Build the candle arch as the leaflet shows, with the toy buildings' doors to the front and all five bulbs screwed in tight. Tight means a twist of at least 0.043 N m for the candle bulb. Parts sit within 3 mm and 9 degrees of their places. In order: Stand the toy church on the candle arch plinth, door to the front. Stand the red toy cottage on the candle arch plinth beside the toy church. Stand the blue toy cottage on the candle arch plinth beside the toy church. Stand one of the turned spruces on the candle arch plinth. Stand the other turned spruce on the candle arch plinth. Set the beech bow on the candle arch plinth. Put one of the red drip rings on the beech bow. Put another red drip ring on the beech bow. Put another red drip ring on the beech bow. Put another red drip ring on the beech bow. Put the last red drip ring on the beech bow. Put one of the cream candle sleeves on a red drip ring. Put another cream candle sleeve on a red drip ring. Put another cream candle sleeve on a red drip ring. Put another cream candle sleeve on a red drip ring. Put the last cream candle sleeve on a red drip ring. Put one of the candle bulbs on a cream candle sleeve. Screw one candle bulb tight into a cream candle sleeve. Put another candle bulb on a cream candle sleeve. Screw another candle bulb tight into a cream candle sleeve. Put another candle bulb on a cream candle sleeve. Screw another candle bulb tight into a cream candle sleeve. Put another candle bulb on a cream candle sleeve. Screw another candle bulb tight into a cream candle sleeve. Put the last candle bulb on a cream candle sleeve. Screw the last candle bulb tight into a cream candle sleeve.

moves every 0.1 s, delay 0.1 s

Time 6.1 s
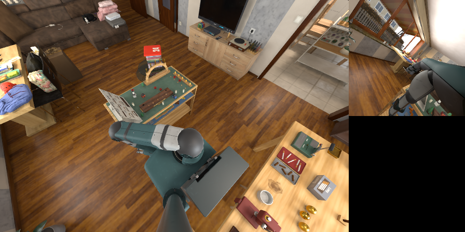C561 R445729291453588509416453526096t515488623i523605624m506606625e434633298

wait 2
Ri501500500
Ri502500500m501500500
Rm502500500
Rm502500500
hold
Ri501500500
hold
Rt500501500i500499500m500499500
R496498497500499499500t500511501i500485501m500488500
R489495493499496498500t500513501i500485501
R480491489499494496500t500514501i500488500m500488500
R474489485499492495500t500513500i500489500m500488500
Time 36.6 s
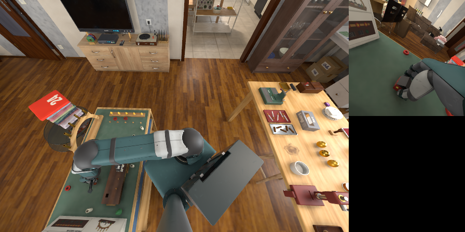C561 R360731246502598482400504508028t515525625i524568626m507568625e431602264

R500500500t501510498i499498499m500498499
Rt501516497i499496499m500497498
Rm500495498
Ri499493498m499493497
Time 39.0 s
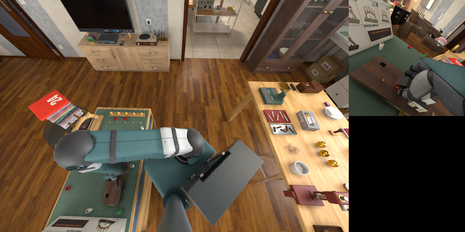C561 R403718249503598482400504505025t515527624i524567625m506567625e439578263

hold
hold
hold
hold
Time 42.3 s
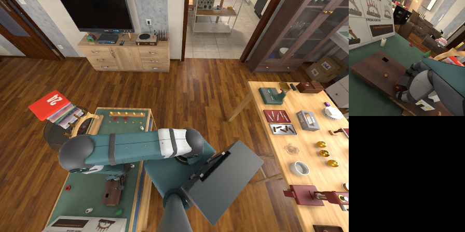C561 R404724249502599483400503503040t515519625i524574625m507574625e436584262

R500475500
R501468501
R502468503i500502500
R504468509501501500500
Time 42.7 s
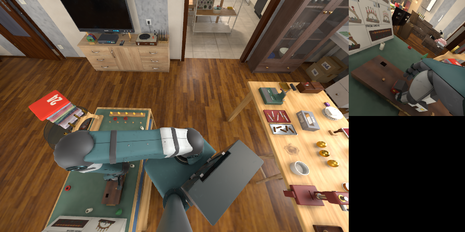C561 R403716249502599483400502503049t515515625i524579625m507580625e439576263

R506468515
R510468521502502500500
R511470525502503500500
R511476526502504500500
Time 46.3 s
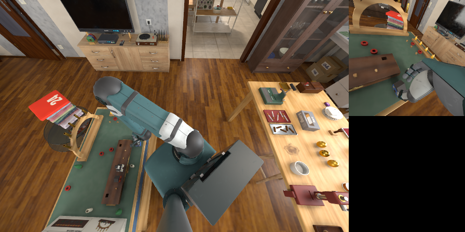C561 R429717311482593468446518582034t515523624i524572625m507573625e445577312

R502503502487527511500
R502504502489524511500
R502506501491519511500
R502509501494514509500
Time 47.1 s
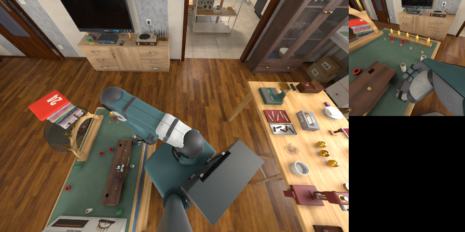C561 R428726312446576465482531593037t515520624i524573625m507573625e441593316

R499512501501495494500
R498503502503489489500
R497499502507483487500
R497498501509478488500
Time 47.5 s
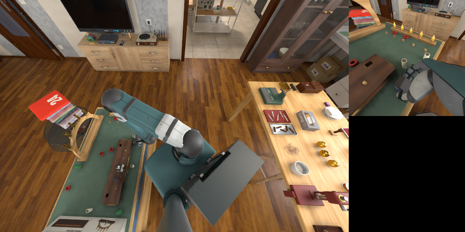C561 R428730312457582462476530592037t515520624i524573625m507573625e440596316

R497499501512476491500
R497499500514475494500
R497500499515475496500
R497500499515475497500
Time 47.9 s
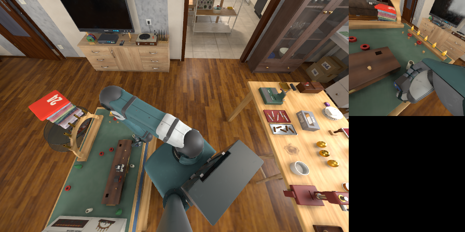C561 R428730312480592467448519584038t515520624i524573625m507573625e441591315

R498500498516475498500
R498500498517475499500
R499500497516476498500
R498500497515476496500
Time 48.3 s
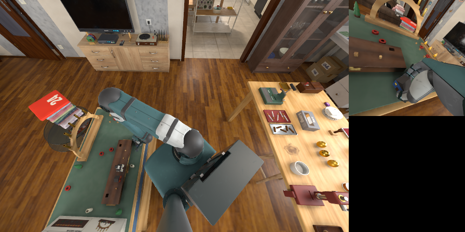C561 R427731313492598485422503563038t515520624i524573625m507573625e440592314

R498500497515476494500
R497500497515475494500
R498500497515476493500
R498500497514476493500
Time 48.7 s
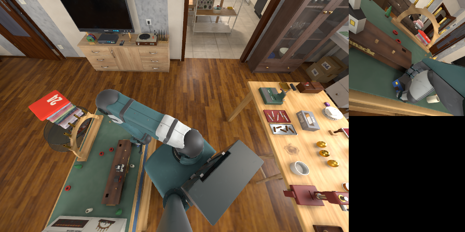C561 R427731312502600506405500533038t515520624i524573625m507573625e439591311

R498500497512478492500
R498500497509481492500
R499500497507484493500
R499499498505489495500
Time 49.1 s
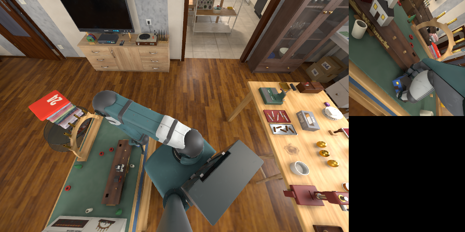C561 R426731312509597523400508504038t515520624i524573625m507573625e438590308

R500499500500499499500
R500500500495509504500
R501501500492516508500
R502500501491518509500
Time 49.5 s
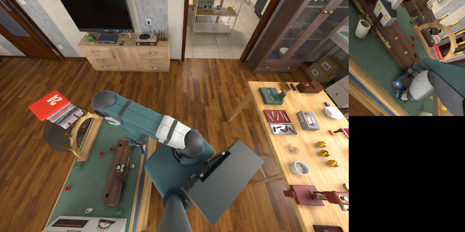C561 R426731312508597522400507506038t515520624i524573625m507573625e438589307

R502500501490518507500
R501500501490516505500
R500500500492513504500
R500500500494509503500
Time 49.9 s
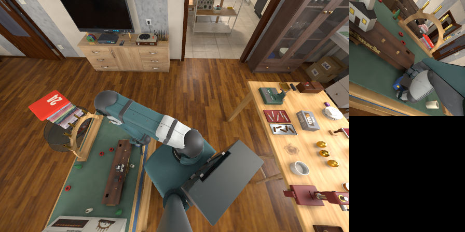C561 R426731311502600507404500530038t515520624i524573625m507573625e438591309

R501500501497505501500
R500500501499502500500
hold
R500500500
hold
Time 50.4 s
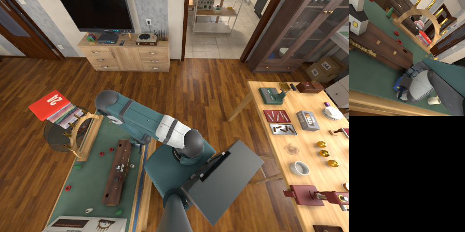C561 R426731311501600503407500536038t515520624i524573625m507573625e439591310

hold
Rt500505500i500496500m500495500
R501500501500501500500
Rt500505500i500496500m500495500
Rt500504500i500496500m500495500
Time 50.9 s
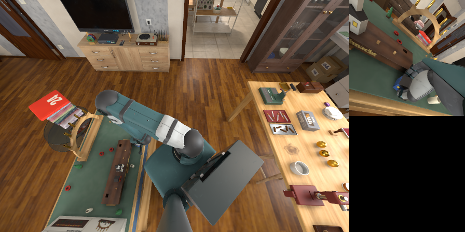C561 R427731312501600502407500536030t515524624i524570625m507569625e439591310

Rt500501500i500496500m500499500
Rt500499500i500499500m500501500
Rt500505499m500498499
Rt501511497i499497499m500495498
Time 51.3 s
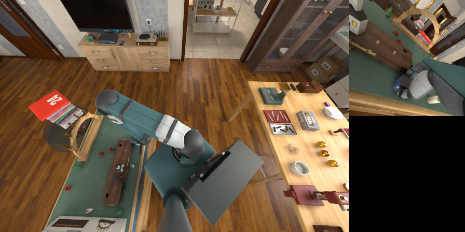C561 R427731312501600502407500536029t515524625i524568625m507568625e439591310

Rt501515497i499495499m500493498
Rt501513497
Ri499494499m499493498
hold
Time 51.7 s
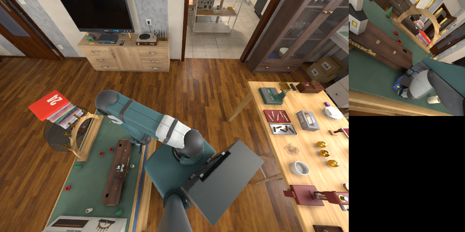C561 R427731312501600502407500536025t516527624i523568625m507567625e439591310

hold
R499490499500499500500
R497481497
R493477491500497500500
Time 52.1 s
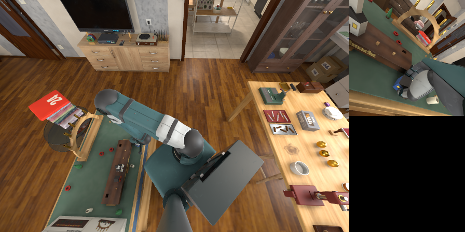C561 R427728311501600503407500536025t516527624i523568625m506567625e439590310

R488479483500494500500
R479481473500490500500
R473483465500488500500
R471486461500487500500
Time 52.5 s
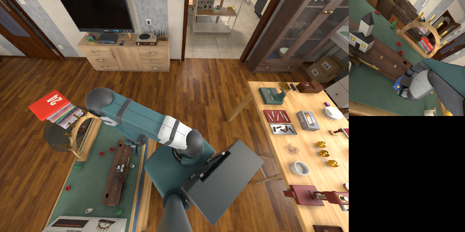C561 R420720303501600503403500526025t516527624i523568625m506567625e440580303

R471490461500488500500
R474494465499490500500
R478497470499492500500
R483501476500494500500t499512497i500494498
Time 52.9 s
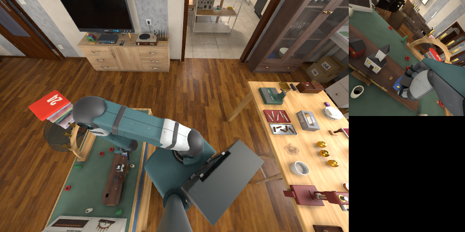C561 R409716289501600503401500510025t516527624i523568625m506567625e439576290

R488506482500495500500
R493510490
R498512496
R500508499
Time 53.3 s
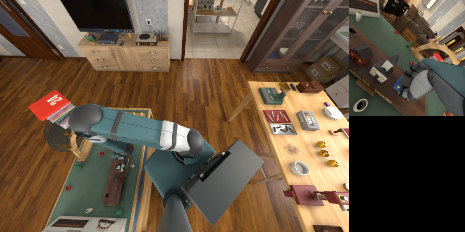C561 R405719283501600503400500505025t515527624i524567625m506567625e438578284

R500503499
hold
hold
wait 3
R501500500501499501500
